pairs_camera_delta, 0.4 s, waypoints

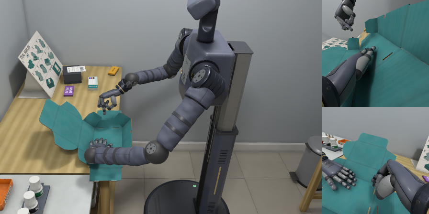R -290 29 1700, -21 98 5, -95 -19 -24, 0, tips 21 44 80, 18 45 124, 6 44 74, -10 40 66, -22 38 60. L -292 256 1627, -8 66 75, -1 75 -66, 30, tips 56 -104 74, 27 -144 97, 4 -154 102, -17 -145 97, -39 -122 85. Base. Camera 1880, 7 -84 -54

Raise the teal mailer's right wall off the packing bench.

R: position x=+74 y=-38 z=+54 rotation rx=+7.0 ry=-5.6 rz=+12.1 thumb thumb_x=+0 thumb_y=+1 thumb_z=+0 index index_x=-1 index_y=+2 index_z=+1 middle middle_x=+0 middle_y=+0 middle_z=+0 ring ring_x=+0 ring_y=+0 ring_z=+1 little little_x=+0 little_y=+1 little_z=+1 | L: position x=+2 y=+13 z=+3 rotation rx=-3.9 ry=+0.3 rz=-0.6 grip=-15 thumb thumb_x=+0 thumb_y=+0 thumb_z=+0 index index_x=+0 index_y=+2 index_z=+2 middle middle_x=+2 middle_y=+24 middle_z=+20 ring ring_x=+0 ring_y=+0 ring_z=+0 little little_x=+0 little_y=+0 little_z=+0 | base forward=+0 left=+0 turn_left=+0.0
